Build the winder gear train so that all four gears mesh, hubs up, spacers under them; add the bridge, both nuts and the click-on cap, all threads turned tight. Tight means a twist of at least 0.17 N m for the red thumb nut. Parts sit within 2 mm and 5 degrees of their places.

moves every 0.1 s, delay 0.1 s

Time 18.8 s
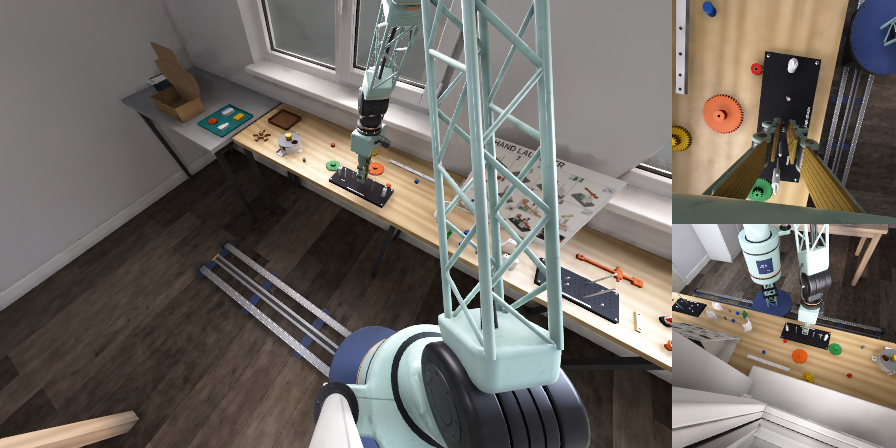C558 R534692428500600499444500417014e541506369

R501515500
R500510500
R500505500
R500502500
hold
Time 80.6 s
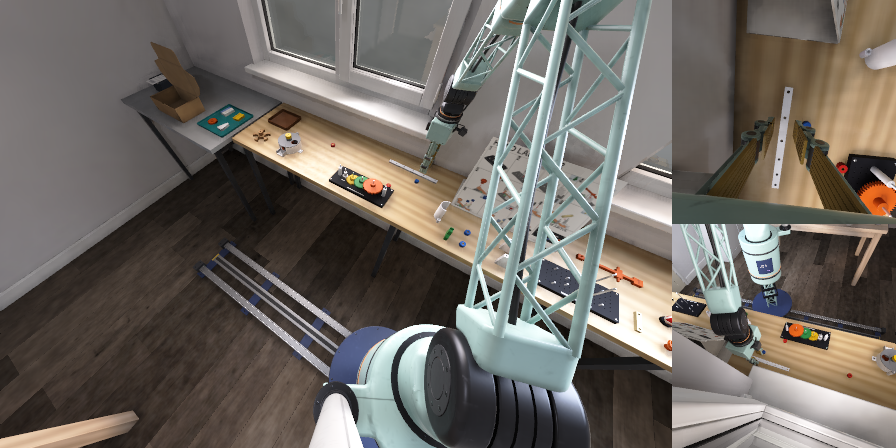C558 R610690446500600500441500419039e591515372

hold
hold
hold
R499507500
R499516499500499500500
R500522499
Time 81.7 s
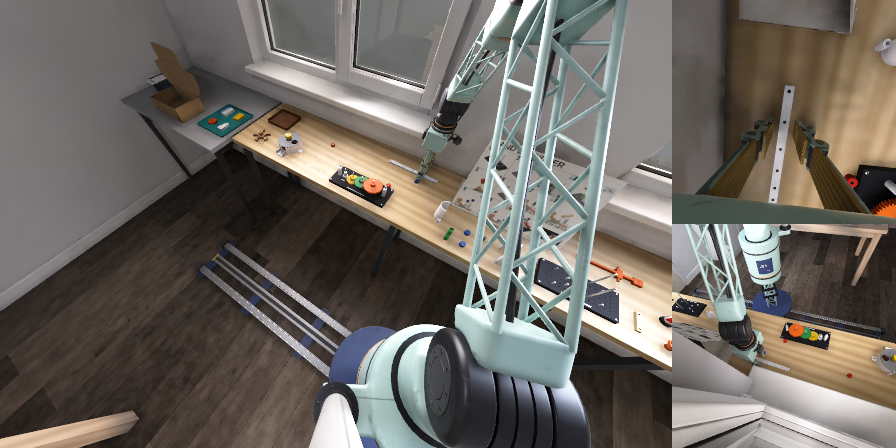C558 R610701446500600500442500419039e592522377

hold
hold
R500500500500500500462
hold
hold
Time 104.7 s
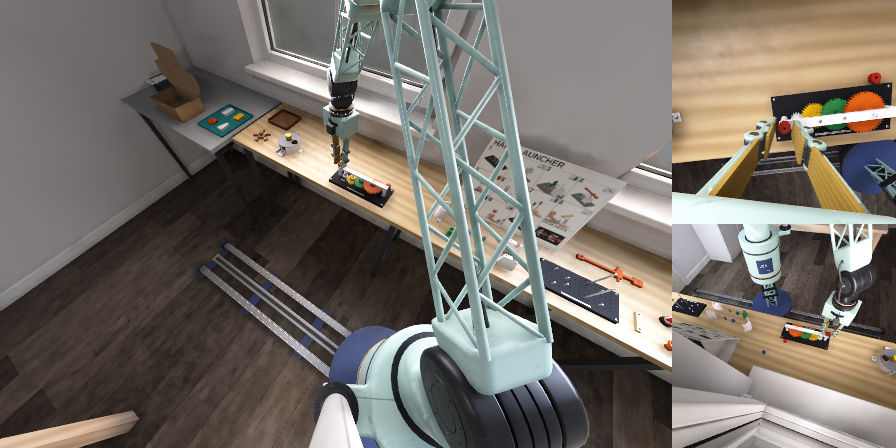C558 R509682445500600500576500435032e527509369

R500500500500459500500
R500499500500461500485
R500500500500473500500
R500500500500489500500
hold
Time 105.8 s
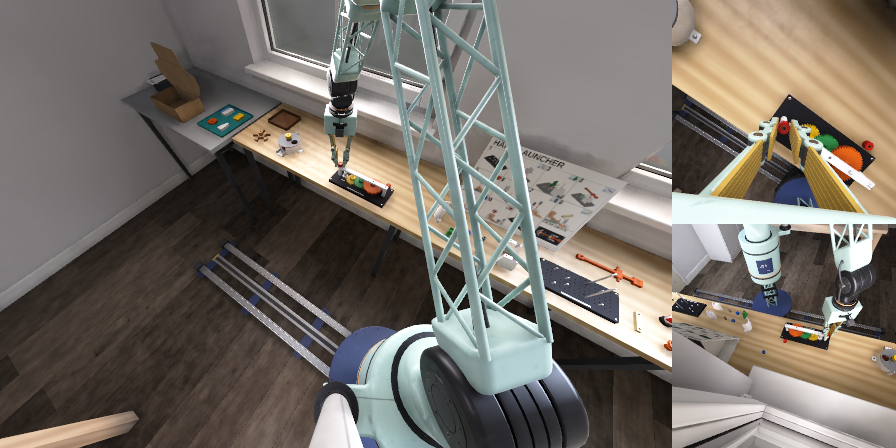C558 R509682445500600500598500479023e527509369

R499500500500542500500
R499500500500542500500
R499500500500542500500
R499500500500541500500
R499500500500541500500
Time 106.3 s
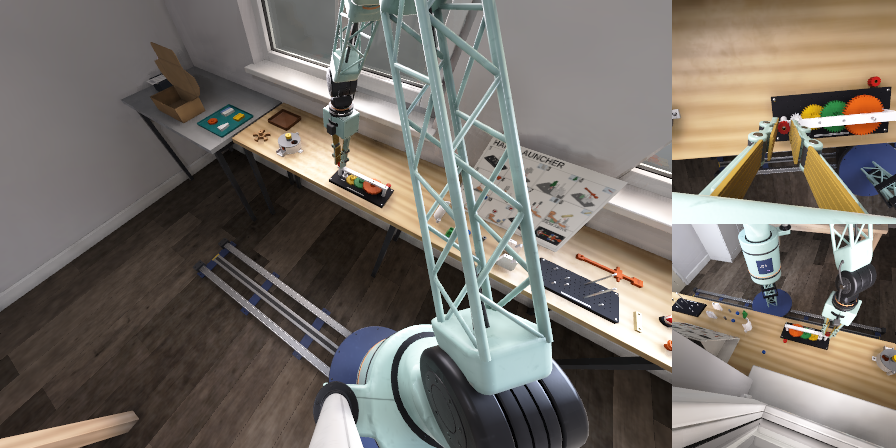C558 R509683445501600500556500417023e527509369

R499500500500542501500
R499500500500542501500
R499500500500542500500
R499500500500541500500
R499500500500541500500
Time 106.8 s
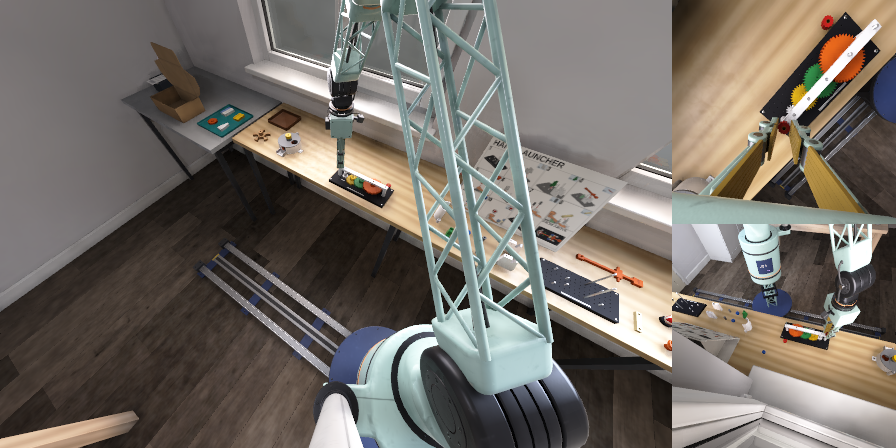C558 R509683445501600500484500401023e527509369

R499500501500542501500
R499500500500542500500
R499500500500541500500
R499500500500541500500
R499500500500541500500
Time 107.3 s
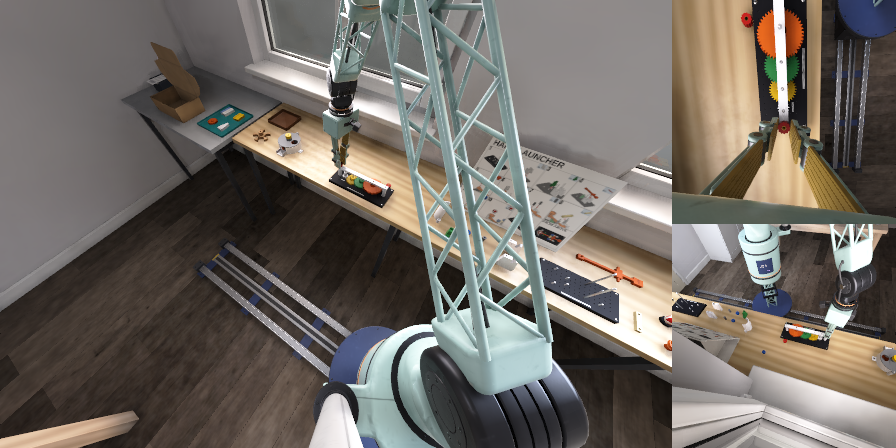C558 R509683445500600500420500440023e527509369

R499500500500541500500
R499500500500541500500
R499500500500541500500
R499500500501541500500
R499500500501542500500
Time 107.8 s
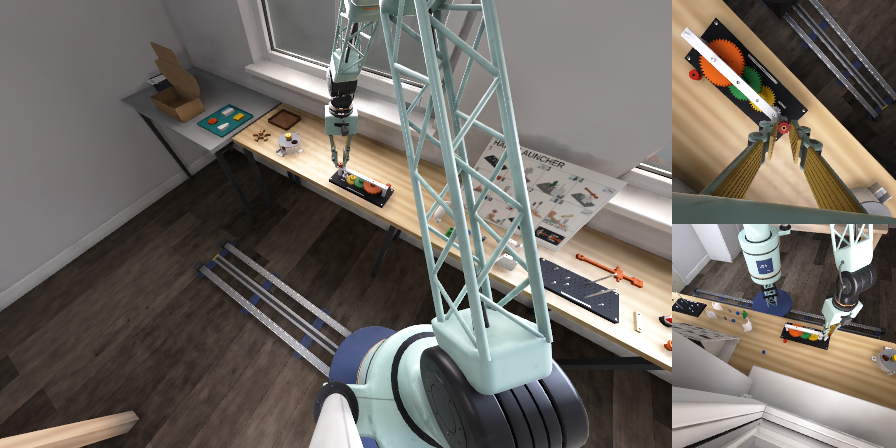C558 R509683445500600499401501511023e527509369

R499500500500541501500
R499500500499541501500
R499500500500541501500
R499500500501541500500
R499500500500541500500
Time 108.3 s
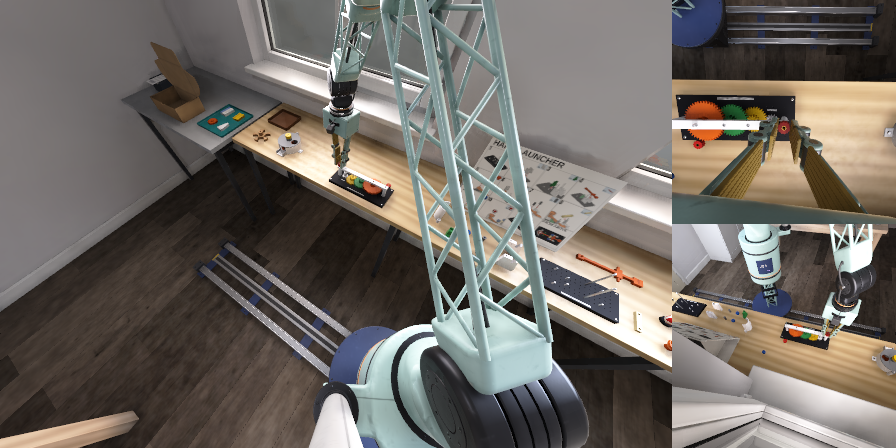C558 R509683445500600500436500577023e527509369

R499500500499541500500
R499500500500541501500
R499500501501541501500
R499500501501541500500
R500500501500541500500
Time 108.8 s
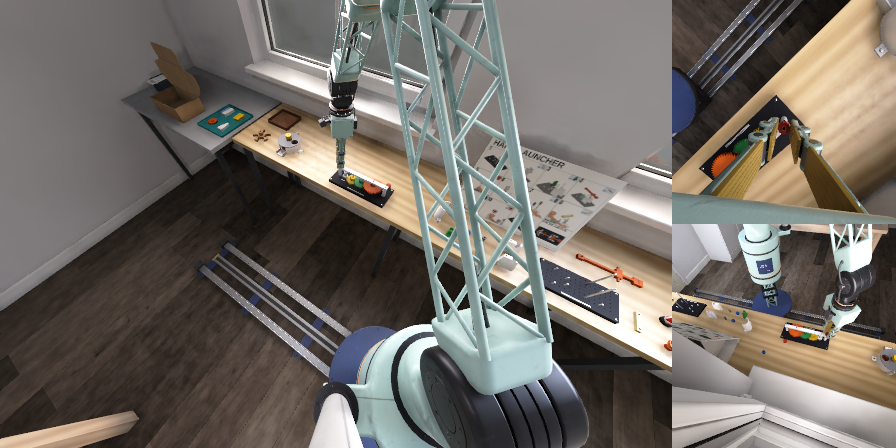C558 R509683445500600500507500600023e527509369

R500500500500541500500
R500500500500541501500
R499500500500541500500
R500500500500540500500
R499500500500537500500
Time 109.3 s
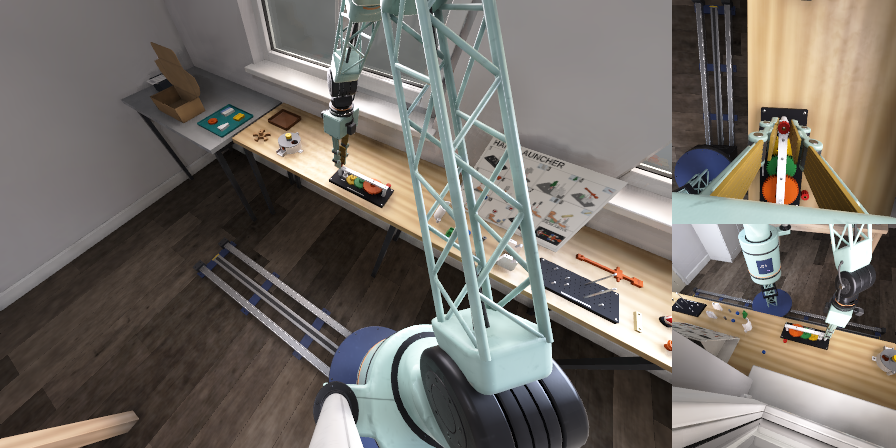C558 R509683445500600500574500567023e527509369

R500500500500524500500
hold
hold
hold
R499500500500500500510
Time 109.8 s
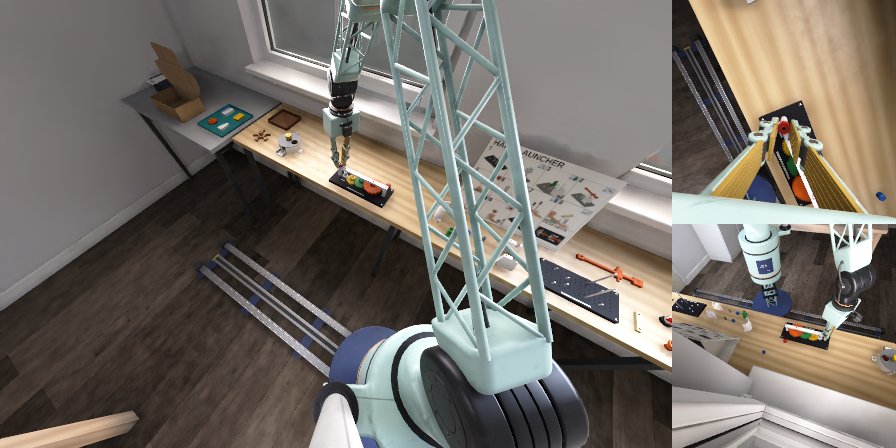C558 R509683445500600500590500544023e527509369

R499500500500500500509
hold
hold
hold
hold
R500500500500491500500
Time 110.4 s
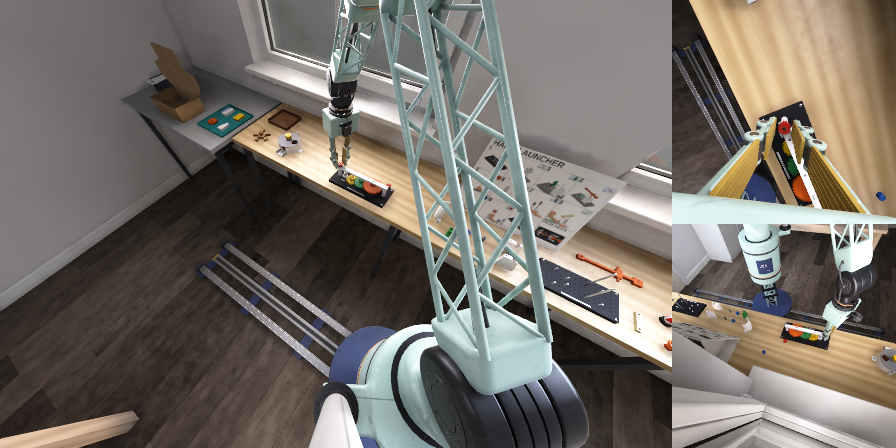C558 R509683445500600500590500544032e527509369

R500500500500475500500
R500500500500463500500
R500500500500459500500
R500500500500459500500
R500499500500459500500
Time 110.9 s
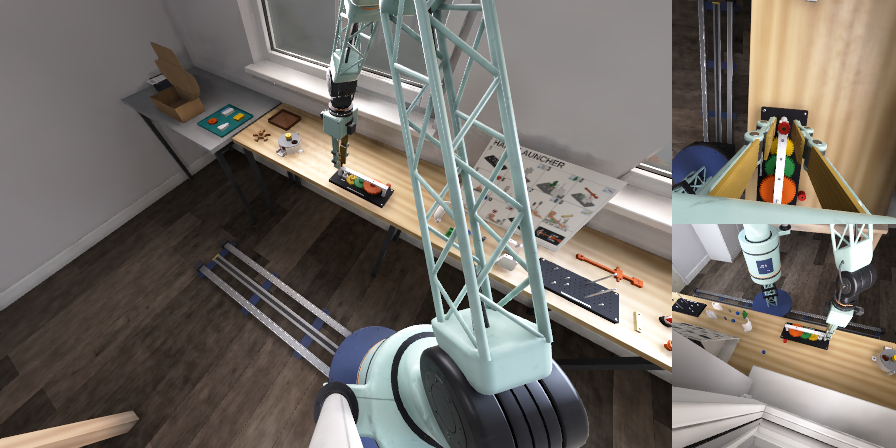C558 R509683445500600500547500588032e527509369

R500499500500459500500
R500500500500460500500
R500501500500460500500
R500500499500459500500
R501500499500459500500
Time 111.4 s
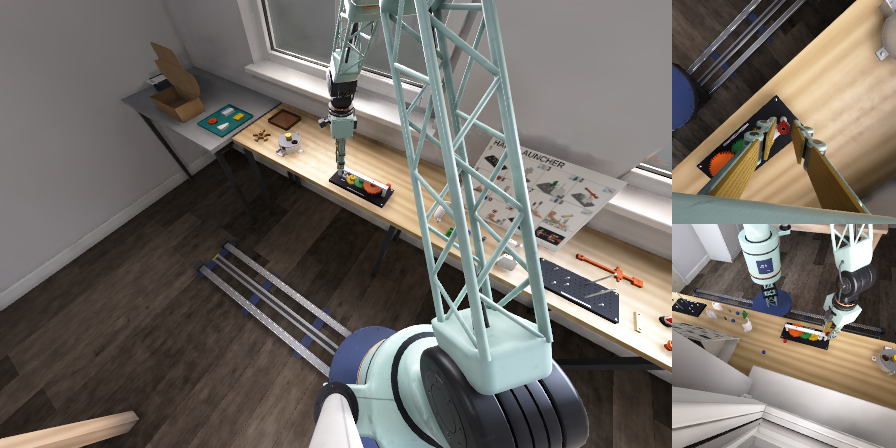C558 R509683445500600500473500596032e527509369

R500500500500460500500
R500500500499460500500
R500500500499459500500
R500500500500459500500
R500500500500460500500
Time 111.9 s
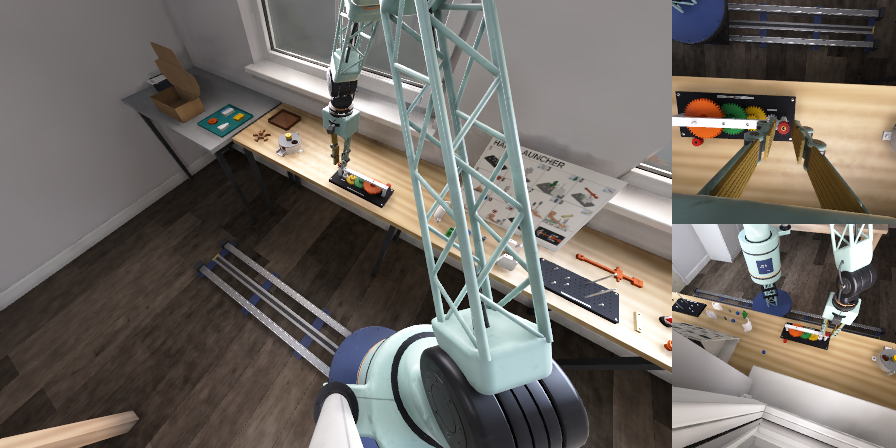C558 R509683445500600500414500551032e527509369

R500499500500460500500
R500500500500459500500
R500500500500459500500
R500500500500460500500
R500500500500460500500
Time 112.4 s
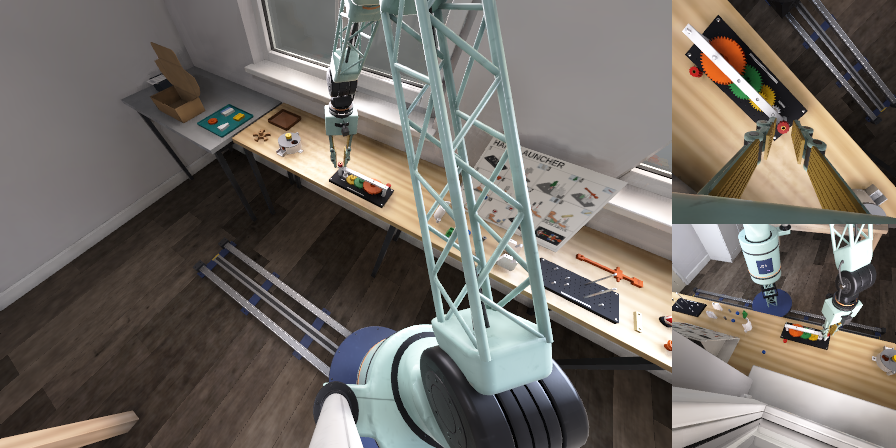C558 R509683445500600500402500478032e527509369

R500500500500459500500
R500500500500459500500
R500500500500460500500
R500500500500460500500
R500500500500459500500
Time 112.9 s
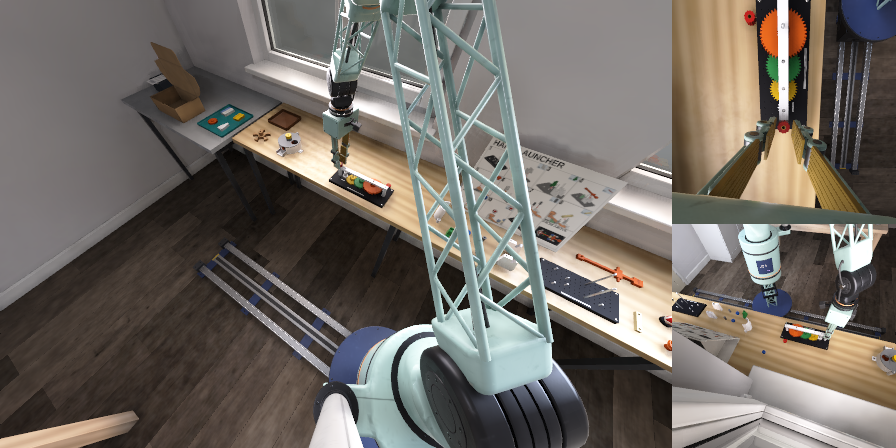C558 R509683445500600500444500417032e527509369

R500500500500459500500
R500500500500460500500
R500500500500460500500
R500500500500459500500
R500500500500459500500
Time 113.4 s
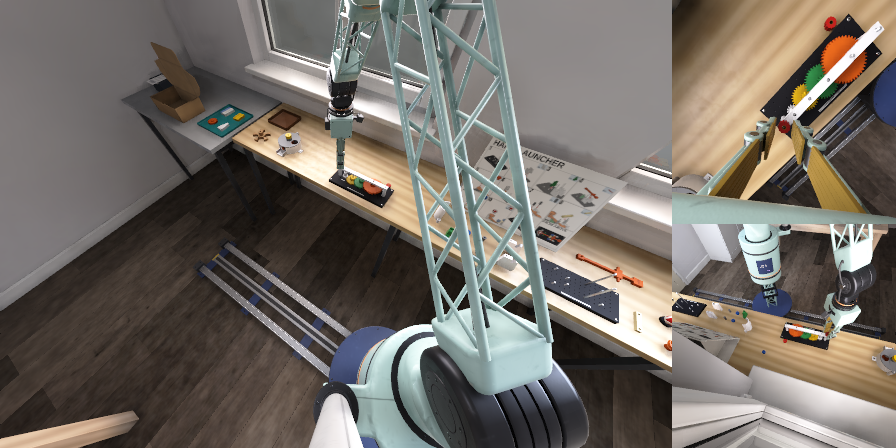C558 R509683445500600500517500402032e527509369

R500500500500460500500
R500500500500460500500
R500500500500459500500
R500500500500459500500
R500500500500460500500
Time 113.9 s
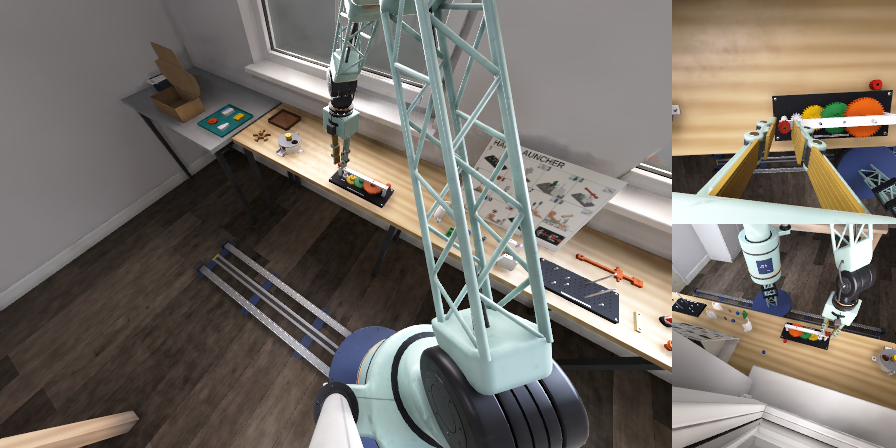C558 R509683445500600500581500441032e527509369

R500500500500460500500
R500500500500460500485
R500499500500471500500
hold
R500500500500498500500
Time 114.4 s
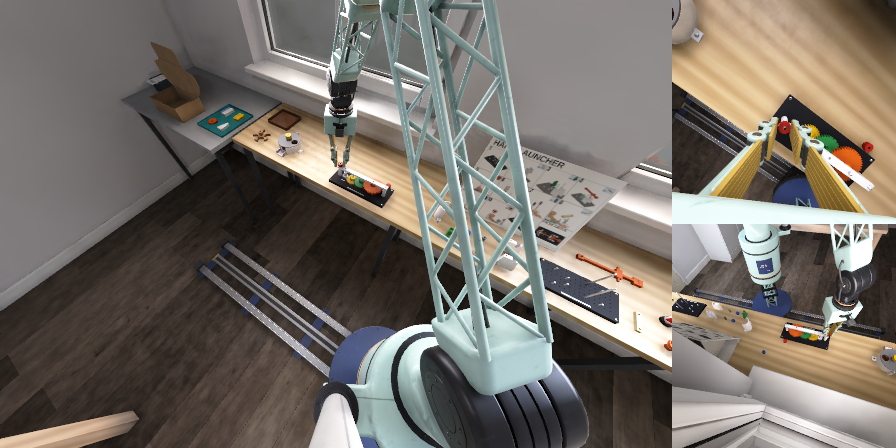C558 R509682445500600500600500493023e527509369

hold
R500500500500513500500
R499500500500529501500
R499500500500539501500
R499500500500542500500
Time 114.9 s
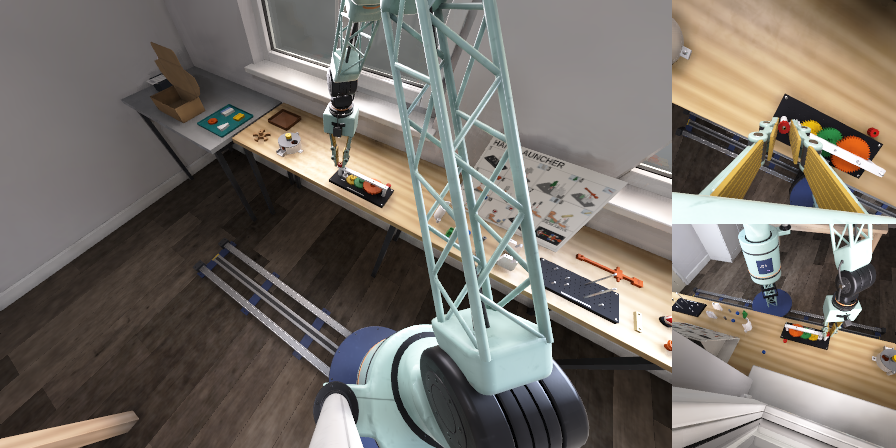C558 R509682445500600500592500460023e527509369

R499500500500542500500
R499500500500541500500
R499500500500541501500
R499500500500542501500
R499500500500541500500
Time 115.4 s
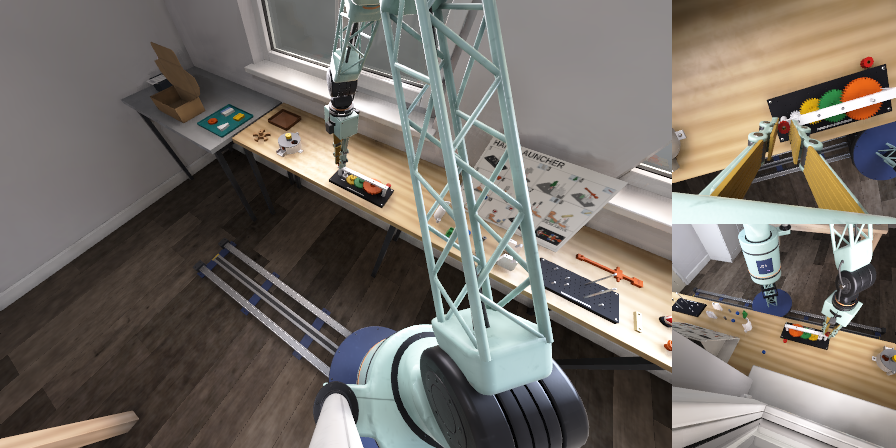C558 R509683445500600500538500407023e527509369

R499500500500541500500
R499500500500542500500
R499500500500542501500
R499500500500541501500
R499500500500541500500
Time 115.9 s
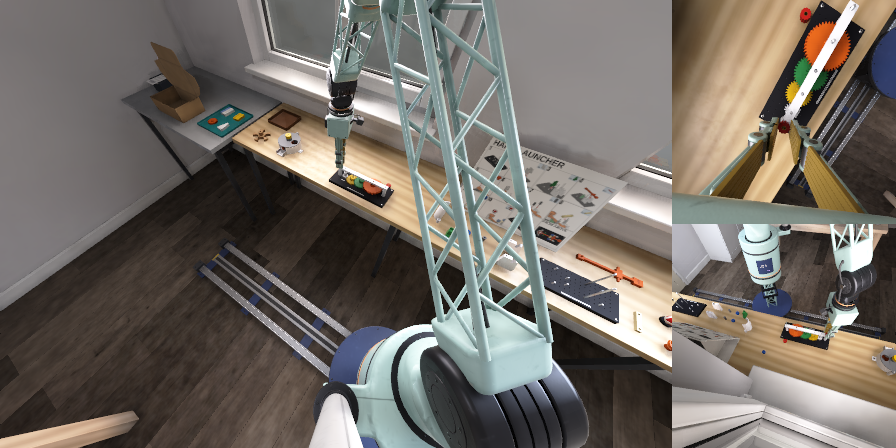C558 R509683445500600500464500407023e527509369

R499500500500541500500
R499500500500541500500
R499500500501541501500
R499500500501541500500
R499500500500542500500
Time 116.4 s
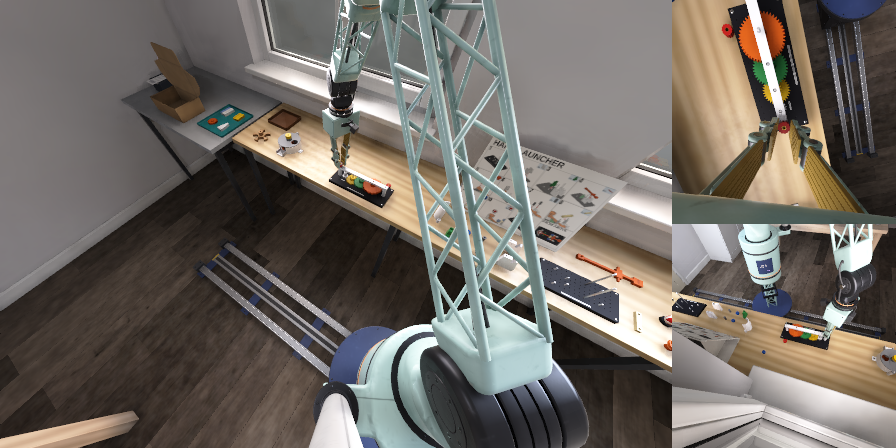C558 R509683445500600501409501458023e527509369

R499500500499542500500
R499500500500541501500
R499500500501541501500
R499500500500541501500
R499500500499541500500
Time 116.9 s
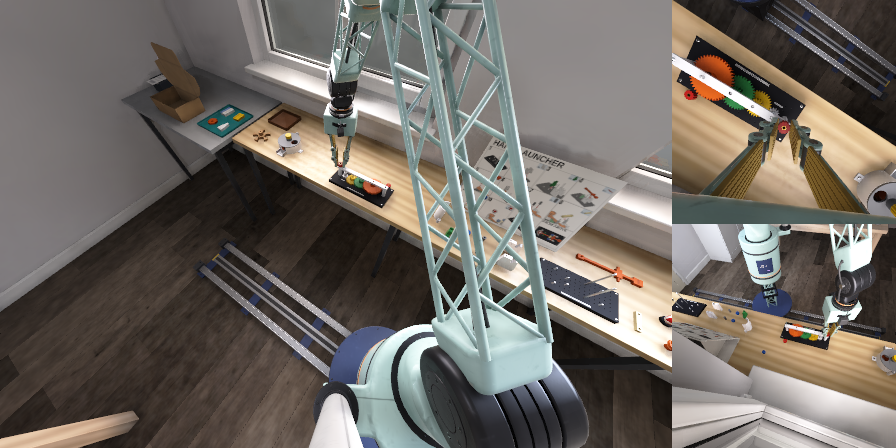C558 R509683445500600500405500532023e527509369

R499500500500541500500
R499500499501541500500
R499500500500542501500
R499500500499542501500
R499500500500541500500
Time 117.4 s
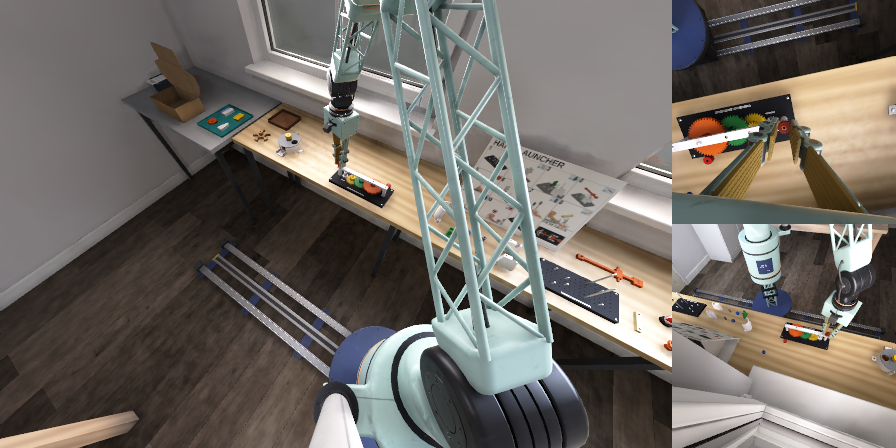C558 R509683445500600499454501589023e527509369

R499500500501541499500
R499500500500541500500
R499500500500541502500
R499500500500541501500
R499500500500541500500
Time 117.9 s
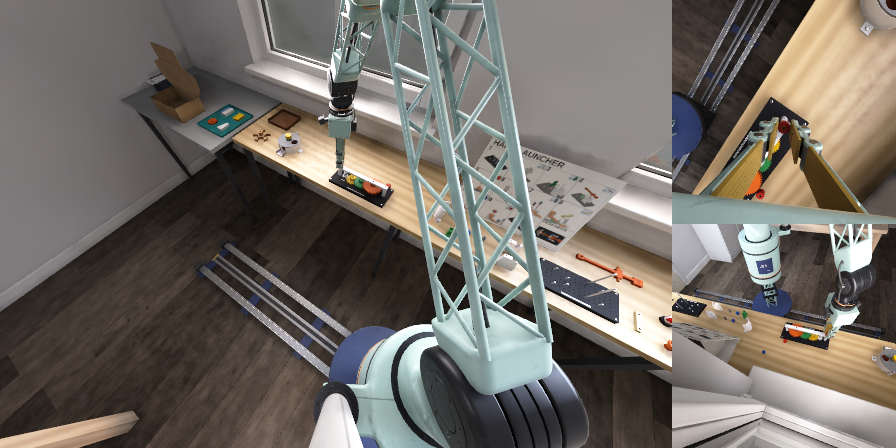C558 R509683445500600500528500596023e527509369

R499500500500541500500
R499500500501541501500
R499500500501541500500
R499500500500539500500
R499500500499525500500
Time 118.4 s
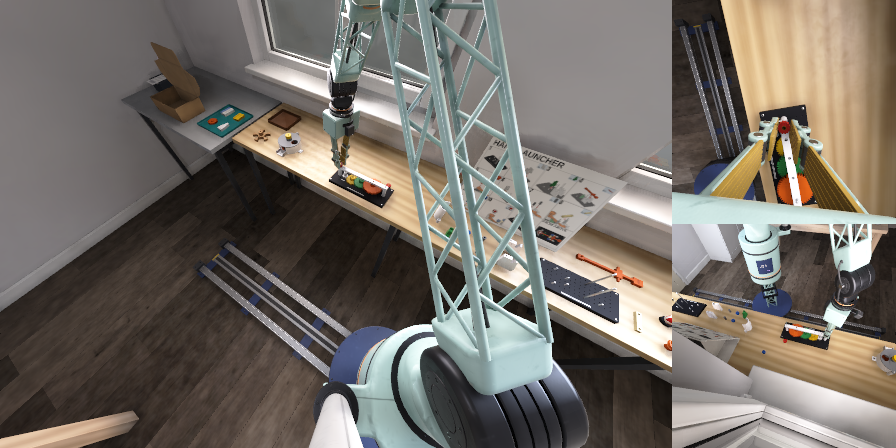C558 R509683445501600500586499551023e527509369

R499500500500510501500
hold
hold
R499500500500499500510
R499500500500499500509
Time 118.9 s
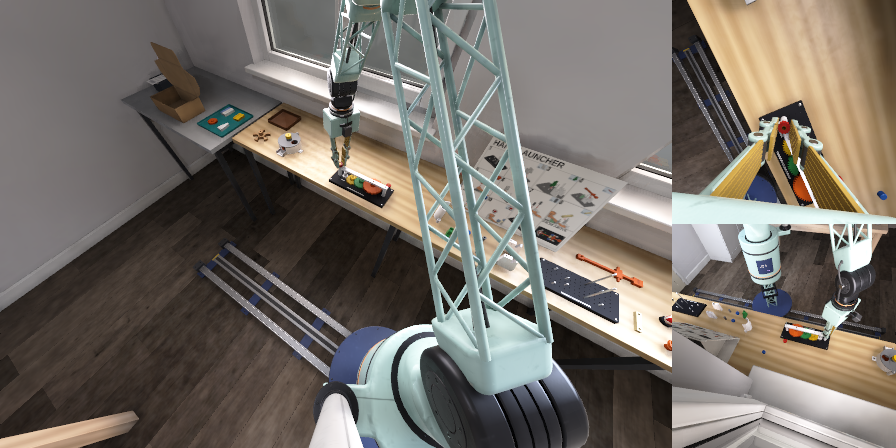C558 R509683445500600500590500543023e527509369

hold
hold
R500500500500498500500
R500500500500485500500
R500500500500469500500
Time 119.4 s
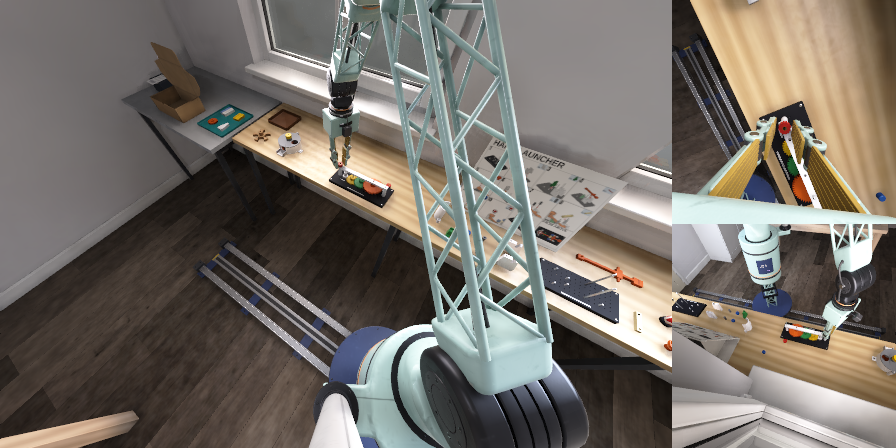C558 R509683445500600500586500551032e527509369

R500500500500460500500
R501500500500459500500
R501500499500459500500
R500500500500459500500
R499500500500460500500
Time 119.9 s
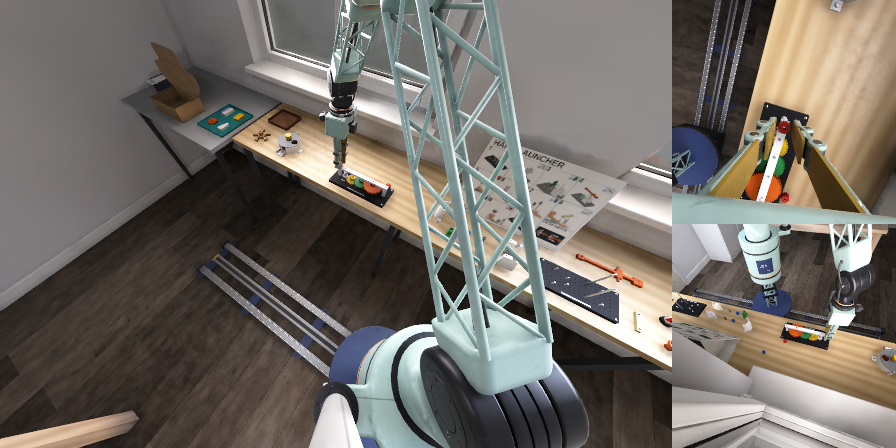C558 R509683445500600500528500596032e527509369

R500500500500460500500
R500500500500459500500
R500500500500459500500
R500500500500460500500
R500500500500460500500
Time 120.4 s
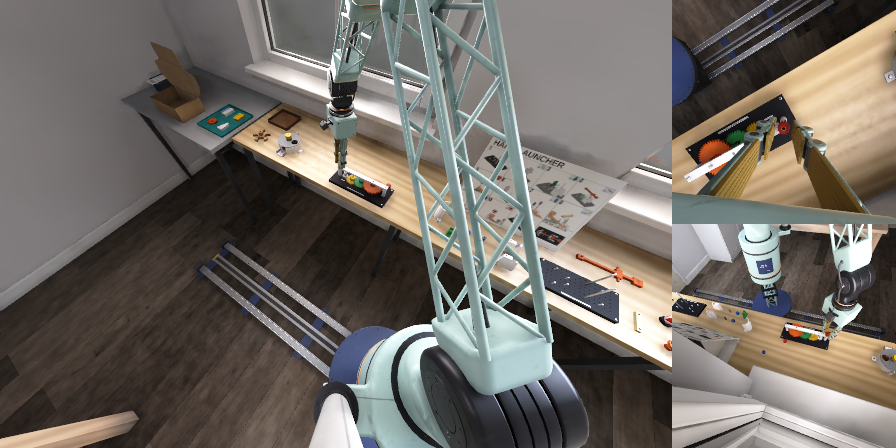C558 R509683445500600500454500589032e527509369

R500500500500459500500
R500500500500459500500
R500500500500459500500
R500500500500460500500
R500500500500460499500
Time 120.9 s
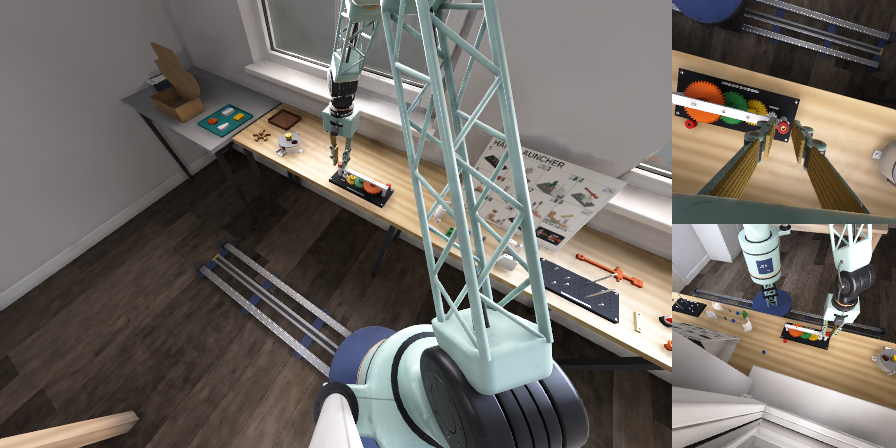C558 R509683445500600500405500533032e527509369

R500500500500460499500
R500500500500460500500
R500500500500459500500
R500500500500459500500
R500500500500460500500
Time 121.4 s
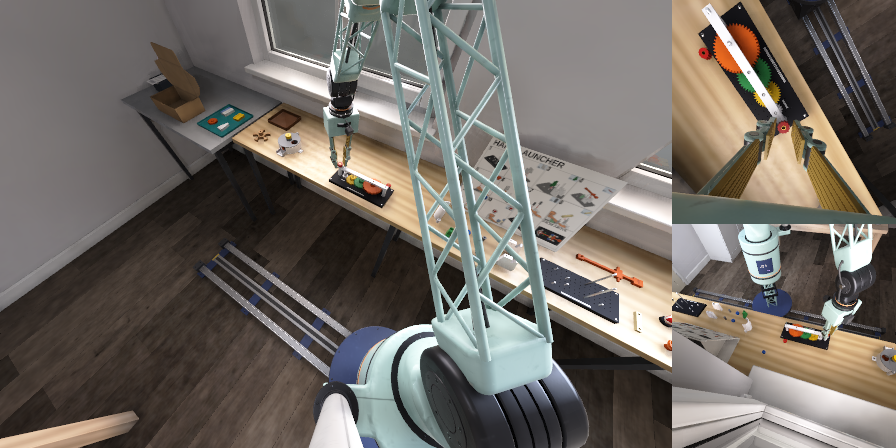C558 R509683445500600500409500458032e527509369

R501500500500460500500
R500500500500459500500
R500500500500459500500
R500500500500460500500
R500500500500460500500
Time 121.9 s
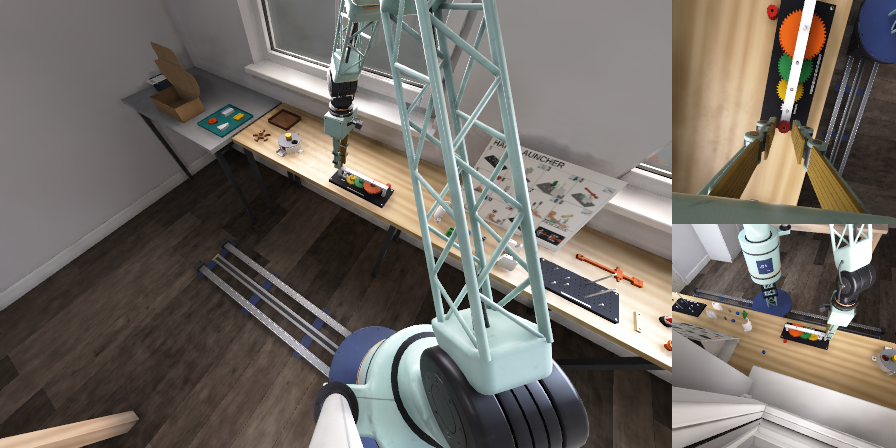C558 R509683445500600500463500407032e527509369

R500500500500459500500
R500500500500459500500
R500500500500459500500
R500500500500460500500
R500500500500460500500
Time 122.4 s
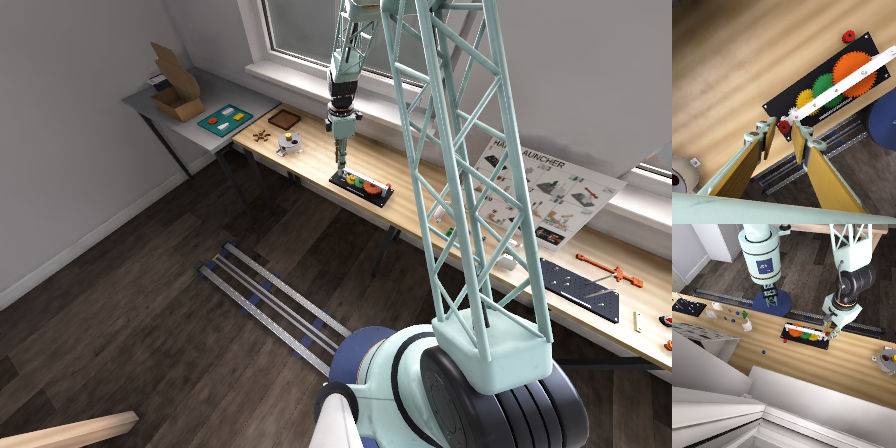C558 R509683445500600500537500407032e527509369

R500500500500459500500
R500500500500459500500
R500500500500460500500
R500500499500460500500
R500500500500459500500
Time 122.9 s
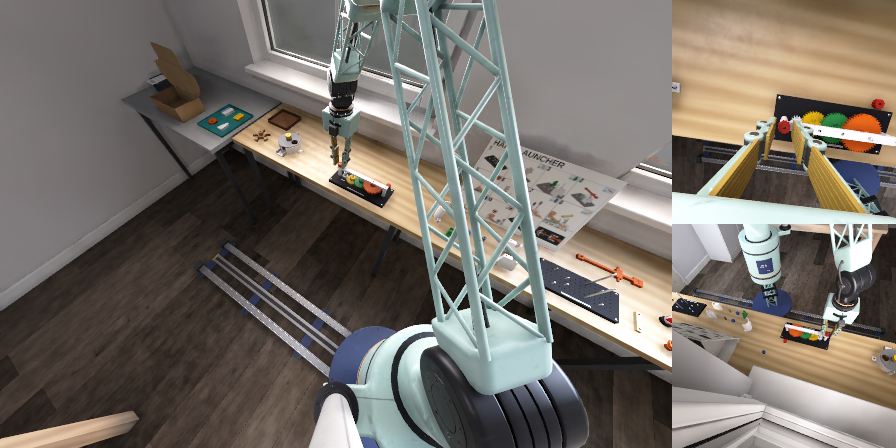C558 R509683445500600500591500458032e527509369

R500500500500463500485
R500500500500478500500
hold
hold
R499500500500505500500
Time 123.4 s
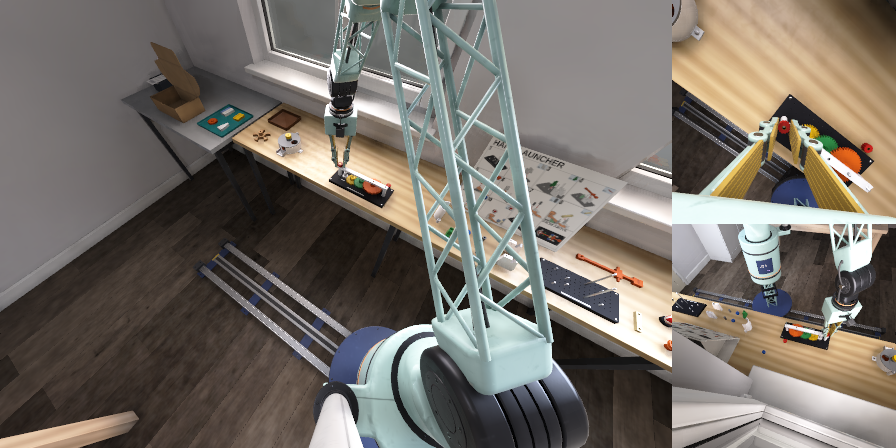C558 R509683445500600500600500492023e527509369

R499500500500519500500
R499500500500533500500
R500500500500540500500
R500500500500542500500
R499500500500542500500
